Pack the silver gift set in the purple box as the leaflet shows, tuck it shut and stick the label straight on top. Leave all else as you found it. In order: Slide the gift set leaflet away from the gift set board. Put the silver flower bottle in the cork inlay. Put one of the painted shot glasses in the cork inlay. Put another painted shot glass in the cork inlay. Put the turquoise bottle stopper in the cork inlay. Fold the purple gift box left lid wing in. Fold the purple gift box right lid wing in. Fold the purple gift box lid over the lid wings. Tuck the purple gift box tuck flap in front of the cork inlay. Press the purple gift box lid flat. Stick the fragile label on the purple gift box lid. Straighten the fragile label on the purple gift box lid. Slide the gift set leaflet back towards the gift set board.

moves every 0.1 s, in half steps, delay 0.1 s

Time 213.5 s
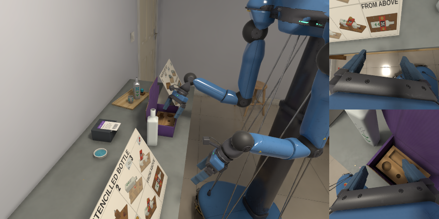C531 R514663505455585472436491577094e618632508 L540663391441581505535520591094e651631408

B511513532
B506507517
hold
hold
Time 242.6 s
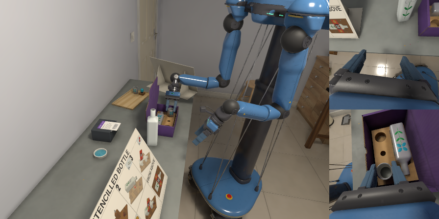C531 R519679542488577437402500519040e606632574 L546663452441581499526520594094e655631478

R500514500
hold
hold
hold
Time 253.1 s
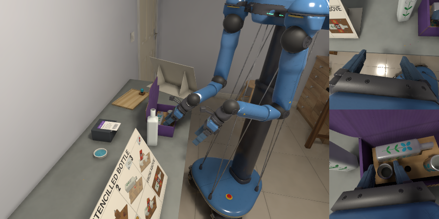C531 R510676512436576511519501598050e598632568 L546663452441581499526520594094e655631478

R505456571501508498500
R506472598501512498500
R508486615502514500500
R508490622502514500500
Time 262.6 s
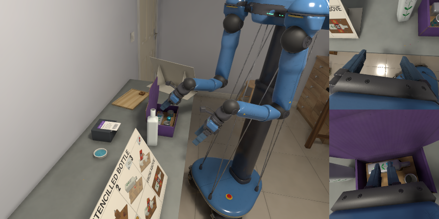C531 R504663527437577511518501598020e601632572 L547663452441581499526520594094e655631478

hold
hold
B499500497
B497501487
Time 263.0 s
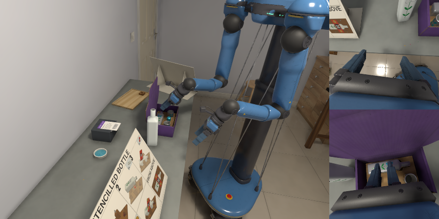C531 R504664527437577511518501598020e601632572 L546663452441581499526520594094e655631478

B493502473
B490503459
B487504447
B485505438
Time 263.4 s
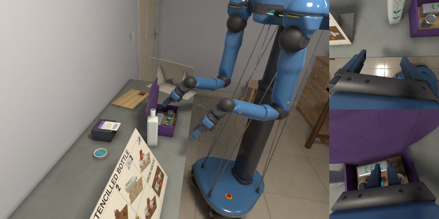C531 R509664544438577519530501595020e611632577 L542663464441581506537520590094e653631477

B484505432
B484505429
R500500498 B483506429
B483506432
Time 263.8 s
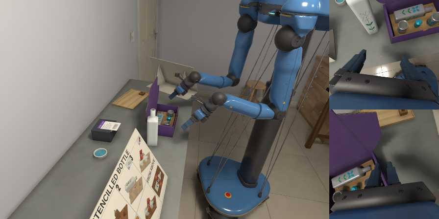C531 R523664572444577531549501587020e629632582 L538663487444581518556520580094e649631475

B485505438
B488504446
B490503458
B493502471
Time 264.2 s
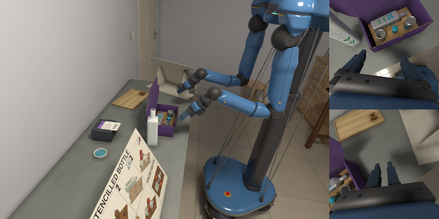C531 R537663589449576540562501578020e641632583 L538663503447581527567520571094e646631475

B497501485
hold
hold
hold
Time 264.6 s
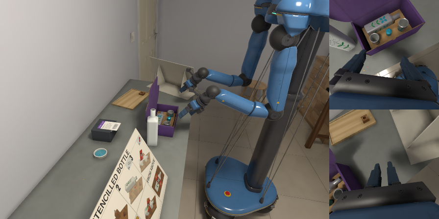C531 R540664594451576542565501576020e646632583 L538663507449581529570520568094e645631475

hold
hold
R476480496482514494500 L483484498491522513460
R451462492463530491500 L466468496480546528460
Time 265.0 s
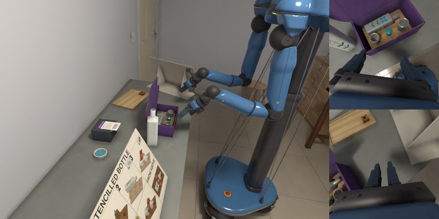C531 R540663593452578541566502575020e646632583 L538662507448580529572522566094e645631475

R434452490452538487500 L453460495476558535460
R427450487447542484500 L449458494474564537460
R426444483447544484500 L451456494472566538460
R428442483447544484500 L453456495472566538461
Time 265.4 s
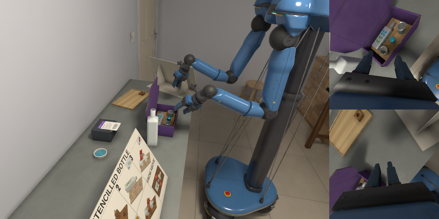C531 R525653591470593520586518548020e621628582 L528654506444572540582552523054e639632477

R431444480447542484500 L456454497473566540500
R433448478448540482500 L458456496473566540500
R435454471448540480500 L455456495471566540500
R439462464450540480500 L455458493471566540500
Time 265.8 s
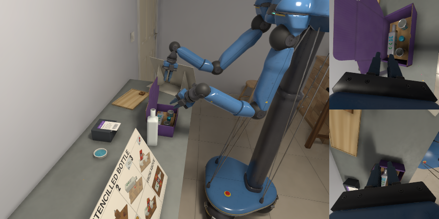C531 R507640585486598484599515505020e590610588 L517642505448565555557575466020e622632477

R450478457455536478500 L457460494472568538500
R461490458462528481500 L457460494472568538500
R479498474477516489500 L457462492473566540500
R494500491 L459464492473566540500
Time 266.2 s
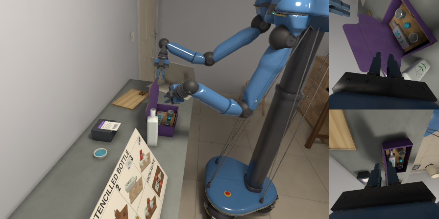C531 R499636577493592461598500483020e581601591 L508635504459564565513575435020e608630475

L460468489472566538500
L460472489472566538500
L460478487472566536500
L459486485472566536500
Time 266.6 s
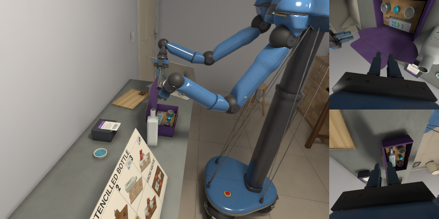C531 R499637577493591460598500482020e580600592 L499628502474568569457556429020e588622472

L459498483472566536500
L460508481473568533500
L462516481473568532500
L466524478472568530500
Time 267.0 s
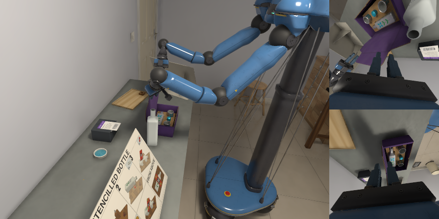C531 R499637577493591460598500482020e580600592 L490629498490577564415527455020e572611470

L471528476471568526500
L478528477473566523500
L484524479474560521500
L491518482477550516500
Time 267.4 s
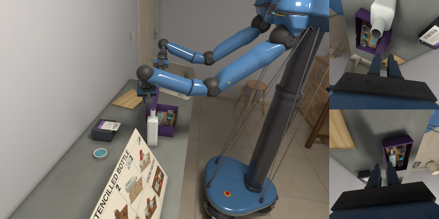C531 R499637577493591460598500482020e580600592 L484635493504587548400505501020e560600471

L495508489487528507500
L499500496497508503500
hold
hold
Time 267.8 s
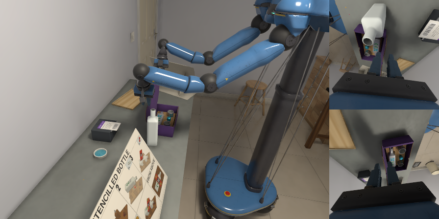C531 R499637577493591460598500482020e580600592 L483637491507591540402500518020e557596473

R498518490500502502500 L500518508498498500500
R494536483500504502500 L500538518498496500500
R496544483 L501544520
R496542483 L500542518
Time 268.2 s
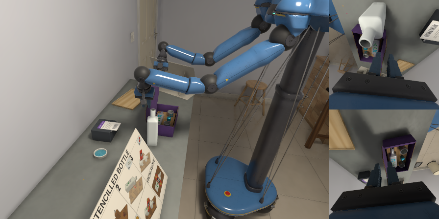C531 R498642575492591460598500480020e581601591 L483642493507592540401500517020e558597474

R496540483 L502540518
R498536484 L504536516
R500520490 L502522510
hold
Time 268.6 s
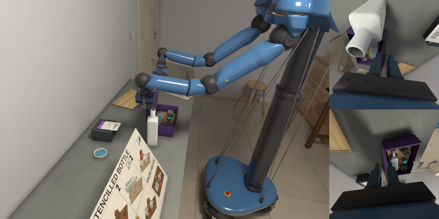C531 R497651571492591460598500480020e582602589 L483651497507592540401500517020e559599476

R500498500 L502498500
R500500500500500500489 L502498500500500500479
hold
R500498500
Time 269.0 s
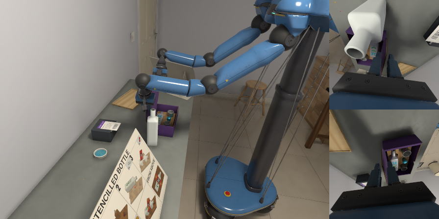C531 R497651571492591460598500480019e581602589 L483651497507592540401500517020e559599476

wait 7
L500496500
hold
hold
R504498499498510500500 L502496500500494500500
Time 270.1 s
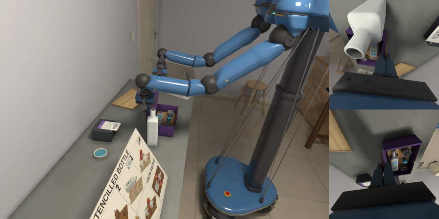C531 R497651571492591460598500480008e581602589 L483651497507592540401500517005e559599476

R508498498498520500500 L504496499500486500500
R510500498500528500500 L506498499500478500500
R512500497500534500500 L508496500500474500500
R515500494500536500500 L510496500500470500500
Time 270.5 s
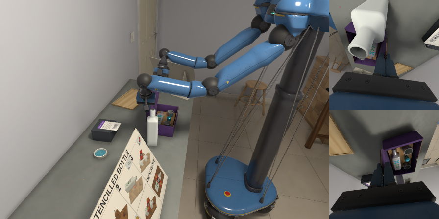C531 R498651571486591461594500467008e585606588 L484651497503592540400500507005e562602476

R515500492500538502500 L512498499500466502500
R514500490500536502500 L512500499501464504500
R516500490499536504500 L515500501501462504500
R516502490500536506500 L515498502501462504500
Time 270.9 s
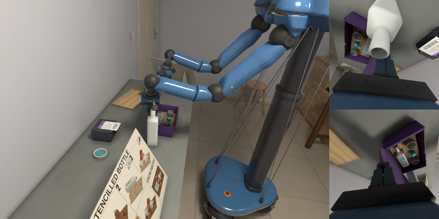C531 R500651569475591467581501442008e594613586 L486651497491591540402498482005e570610476

R516502490500536506500 L516498504501464506500
R516502488498536507500 L516500506503464505500
R515504486498536507500 L516502506503464505500
R515504486498536507500 L516502506504466507500
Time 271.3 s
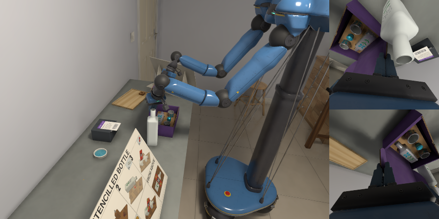C531 R504651568462589476562505421008e603620583 L489651497476590537411495455005e581618477

R513506484498536509500 L516502506506466507500
R511506485498536509500 L515502509505464505500
R511506485496536507500 L515502509506464507500
R509508485496536509500 L515504509506466507500
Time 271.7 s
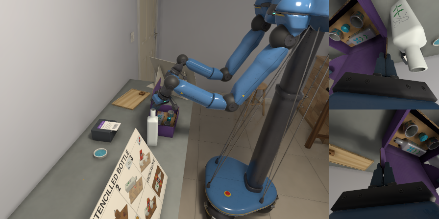C531 R507651565452587487537507407008e611624580 L492651498462587531427493432005e591624478

R509508485496534509500 L513504509508466508500
R509510485496534509500 L513504509508466508500
R509510485495536512500 L513504509508466508500
R507512486495534512500 L513506509508466508500
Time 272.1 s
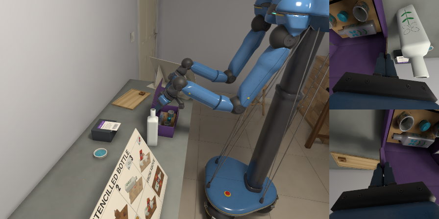C531 R509652562444583499510505401008e617626577 L495652499450583524449493414005e601628480

R507512486495534512500 L513508511509466510500
R507512486493534514500 L513508509511466510500
R507512486494532516500 L513512509511470512500
R512516489497524521500 L514516507509478518500
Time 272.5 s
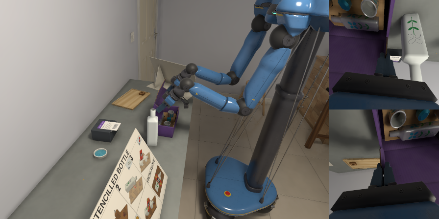C531 R511654559436576512480499402008e623628575 L499653501437576514477499403001e613631481

R516522490500512527500 L519520503508488525500
R519526493504504532500 L525524500505496530500
R522528497505502536500 L524526498504500532500
R520526497506500532500 L522526499503500528500
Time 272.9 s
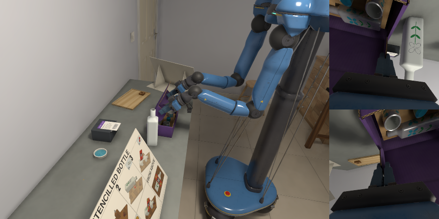C531 R515658557423560519472495404008e635631578 L503657501420559513485503401001e630632478

R514522497506498525500 L518522498501500522500
R507514496504498516500 L510514500499502513500
hold
hold
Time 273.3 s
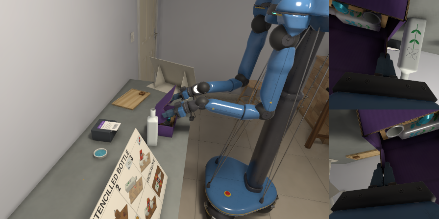C531 R518662556414547521473494404008e640632579 L506660500413546515485503401001e636632477

hold
R498502500500500500506
hold
hold
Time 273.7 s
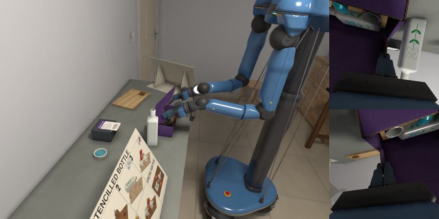C531 R518662556414547521474494404008e640632579 L506660500413546515484503401001e636632477

hold
R504496499
R526484496
R549474492496502499500
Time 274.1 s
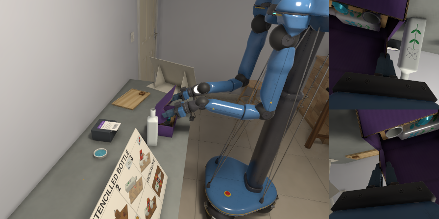C531 R519661556414547521473494404014e640632579 L506660500413547515484503401001e636632477

R553476499476506494500
R542482512455512486500
R529490526440516484500
R520496532432518482540
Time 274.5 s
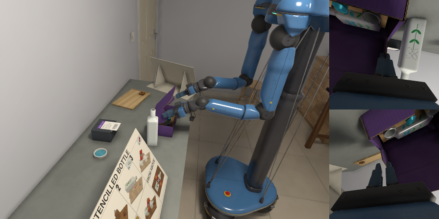C531 R530657558420558511464468412014e649632584 L506660500413546515484502401001e636632477

R513498536429518481540
R506498533431518478540
R497502528431520478540
R486502520431520478540
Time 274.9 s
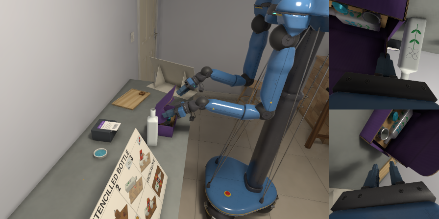C531 R532656564429569490448439440037e651632584 L506660500413546515484502401001e636632477

R476504510431518478540
R467506502433518478529
R460508487432518476500
R458510473435516477500
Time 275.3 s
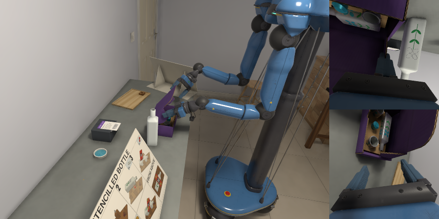C531 R526657566437568463431429486088e643632584 L506660500413546515484502401001e636632477

R458518465450512482500
R459526461468508489460
R463532460484504496460
R469532466496500499460
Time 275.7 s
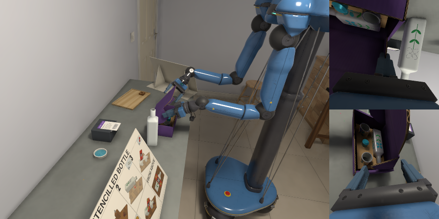C531 R516662558441560446423438515088e631631585 L506660500413546515484502401001e636632477

R481520480
R495506495502500500460
R502502500502500500460
R504504499502500500490
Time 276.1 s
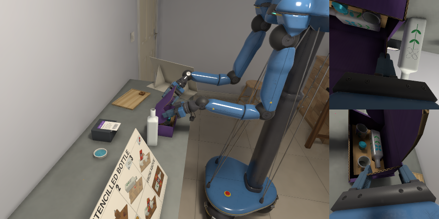C531 R512665555441560446423438515068e627630584 L506660500413546515484502401001e636632477

R504504499502498500490
R504504499501498498490
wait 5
L498504500498500499512
hold
hold
hold
hold
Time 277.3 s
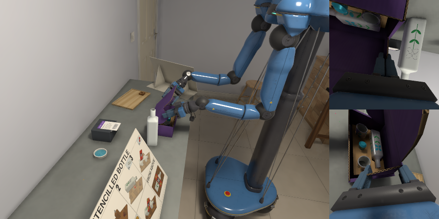C531 R512665555441560446423438515068e627630584 L506660500413547515484502401013e636632477

hold
L514494499
L540480494
L560460500499502494500
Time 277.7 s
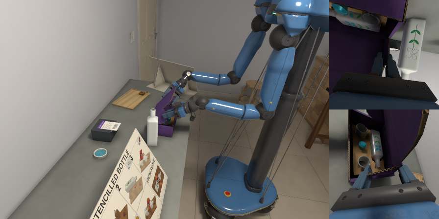C531 R512665555441560445423438515068e627630584 L507660500413547515484502401013e637632476

L565446513495508487500
L558434527491512480500
L549428541489516472500
L536426553486520468500
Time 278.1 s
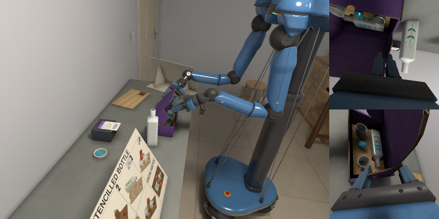C531 R513665555441560446423438515068e627630584 L522647504420558517478499402013e643631474

R502504500500500500500 L519426561485522467500
L497434569485524465500
L473448575485524465500
L458472579485524463500
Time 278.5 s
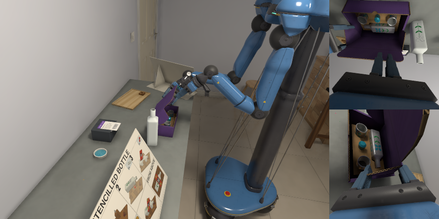C531 R513665555441559446423437515068e627630584 L525633515437575521464496407013e625632480

L450498580485526463500
L464518571488524468500
L490532552492518477500
L518540531500512492500
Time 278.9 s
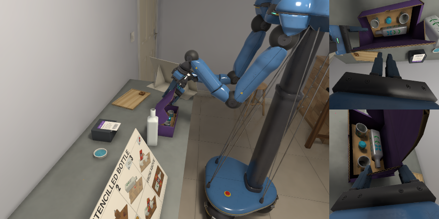C531 R513665555441560446423438515068e627630584 L516632532463591521447498415013e597625493

L536540512508506508500
L543544508515502519500
L541552517516500521500
L533560517512500516500
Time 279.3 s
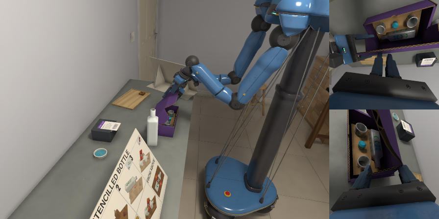C531 R513666555440558446425436515068e628630584 L522641537462588527442500419013e606628490

L522566515508500508500
L512570507500500500500
L500572500493500489500
R500502498500500494510 L493554496493500487500
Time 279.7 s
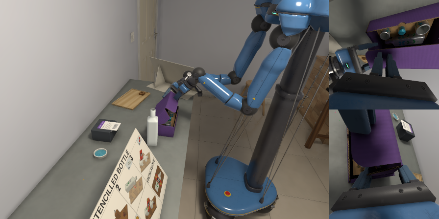C531 R513666555440559446424436515068e628630584 L526654540455584531442499419013e618631484

R504504499500500494509 L495532495
hold
hold
R504504501503494495500
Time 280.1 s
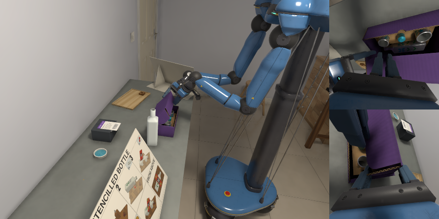C531 R513666555440559446424436515068e628630584 L526660539460587528442500419013e616631485

R505504503511486493500 L500502498
R499498511519476493500
R496498516525468494500
R496496516529464493500
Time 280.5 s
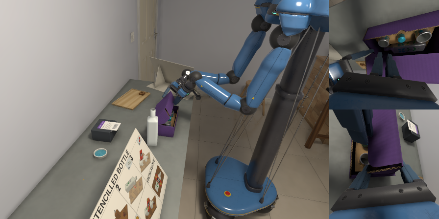C531 R514666556450566445421438498077e621628585 L526660539460587528442500419013e616631485

R496496516529462493500 L500504498500500498500
R496496516529462493500 L501506498497500497500
R498496515530462495500 L503510497497498497500
R499496515530462495500 L503514497497498497500
